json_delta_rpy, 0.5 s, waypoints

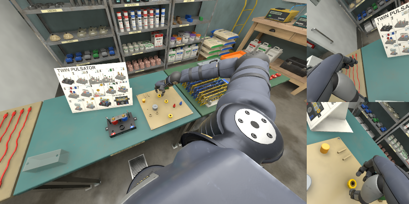R 503 -424 41, 0 0 -100, 99 10 0, 21, tips 15 22 124, 15 72 126, 6 43 75, -10 40 66, -22 39 59. L 574 264 348, 0 0 -100, -100 0 0, 96, tips 15 12 123, 21 -106 124, 4 -106 125, -13 -107 122, -28 -104 102. Base. Head -39 51. Camera 109 -48 604, 49 -39 -78, -63 -78 0

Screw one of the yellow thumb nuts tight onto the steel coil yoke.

{"right": {"position": {"x": -0.1, "y": 0.3, "z": 0.0}, "grip": 1.00, "thumb": {"thumb_x": 0.9, "thumb_y": -34.7, "thumb_z": -1.0}, "index": {"index_x": 8.3, "index_y": 33.7, "index_z": -1.0}, "middle": {"middle_x": -0.2, "middle_y": 63.0, "middle_z": 49.8}, "ring": {"ring_x": 0.0, "ring_y": 0.1, "ring_z": 0.1}, "little": {"little_x": 0.2, "little_y": 0.0, "little_z": 0.0}}, "left": {"position": {"x": 0.1, "y": 0.2, "z": 0.0}}, "base": {"forward": -0.1, "left": 0.0, "turn_left": 0.0}, "head": {"pan": 0.2, "tilt": 0.0}}
